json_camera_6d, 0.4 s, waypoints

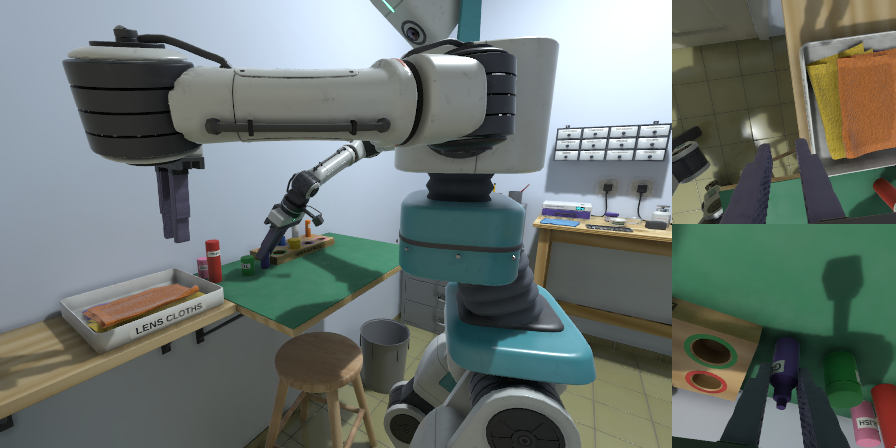R -218 88 970, -52 76 39, -39 19 -90, 27. L -285 16 568, -5 97 25, -80 -19 57, 25. Base. Camera 336, -1 -98 -21
{"right": {"position": [-0.218, 0.088, 0.970], "rotation": [0.758, 0.622, -0.196, -0.393, 0.195, -0.899], "gripper": 0.027}, "left": {"position": [-0.285, 0.016, 0.568], "rotation": [-0.602, 0.173, -0.780, -0.797, -0.190, 0.573], "gripper": 0.025}, "base": [0.000, 0.000, 0.000]}

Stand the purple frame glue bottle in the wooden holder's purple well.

{"right": {"position": [-0.218, 0.062, 0.966], "rotation": [0.758, 0.622, -0.197, -0.393, 0.195, -0.899], "gripper": 0.024}, "left": {"position": [-0.285, 0.016, 0.568], "rotation": [-0.602, 0.173, -0.780, -0.797, -0.190, 0.573], "gripper": 0.025}, "base": [0.000, 0.000, 0.000]}
